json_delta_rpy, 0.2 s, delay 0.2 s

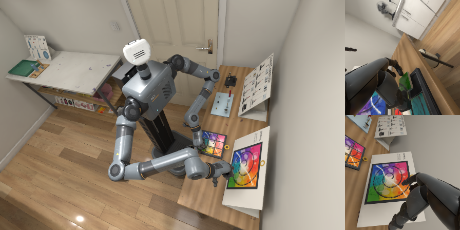R 633 -201 260, 40 -10 -91, 37 93 6, 71, tips 17 -13 122, 29 105 124, 6 44 75, -13 40 67. L 415 -46 43, 45 11 -89, -40 91 -9, 25, tips 16 -18 108, 26 -74 109, 6 -45 64, -14 -42 57. Base. Camera 684 -432 1120, -46 38 -81, 80 57 -19

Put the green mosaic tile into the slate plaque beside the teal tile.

{"left": {"position": {"x": -2.9, "y": 2.2, "z": -10.0}, "rotation": {"roll": -1.9, "pitch": 4.0, "yaw": -0.6}, "grip": 0.11}}
